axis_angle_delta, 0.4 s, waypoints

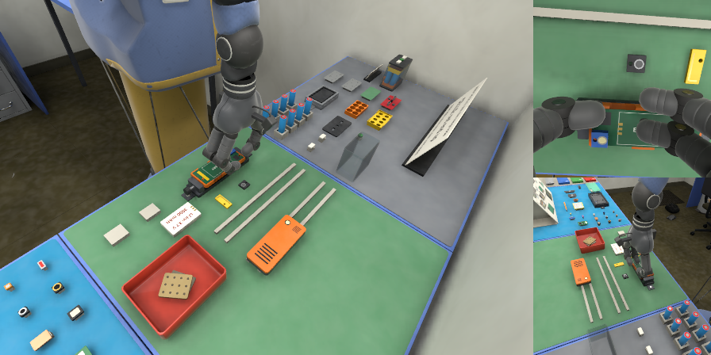R 531 -135 856, 1 -1 -100, 17 -99 1, 27, tips 0 -26 158, 15 24 161, -15 24 161. Camera 908 -417 1325, -47 47 -75, 64 76 8

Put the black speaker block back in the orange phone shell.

position: 3.5 -0.9 -3.8; rotation: -1.00 0.04 -0.05 0.8; gripper: 2.7; thumb: 0.0 0.0 0.0; index: 0.0 0.0 0.0; middle: 0.0 0.0 0.0
